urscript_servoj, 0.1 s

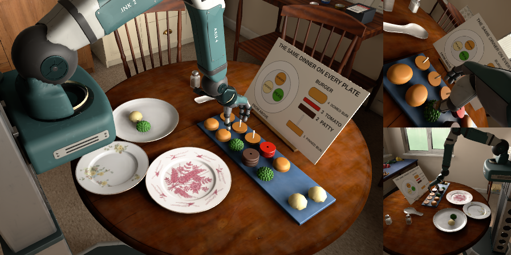R joints 0 62 108 -27 -11, 591 7 88, 2 -11 -99, 99 14 0, 60, tips 15 9 125, 24 84 125, 6 85 125. Torso joints 778. Base. Camera -37 -616 817, 44 62 -65, 82 -58 0
servoj([0.0034, 1.0792, 1.8813, -0.4735, -0.1838])
rq_move(95)
set_thumb([0.015, 0.009, 0.125])
set_index([0.024, 0.084, 0.125])
set_middle([0.006, 0.085, 0.125])
set_torso([0.778])
set_base([0.000, 0.000, 0.0000])

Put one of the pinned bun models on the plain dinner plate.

servoj([0.0560, 1.1232, 1.7686, -0.4079, -0.2014])
rq_move(94)
set_base([0.000, 0.000, 0.0001])
